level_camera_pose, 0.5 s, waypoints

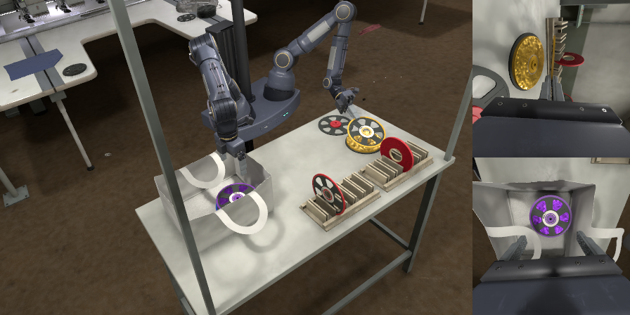R -107 844 989, 1 100 0, 62 0 -78, 103. L 430 982 1398, 32 34 -88, 11 -94 -32, 2. Base. Camera 1051, -7 63 77, 99 11 0
R473711497501600500562500422103 L607745599532534412511406468002 B500500500

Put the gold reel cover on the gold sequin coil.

L607749599533534412511406468000
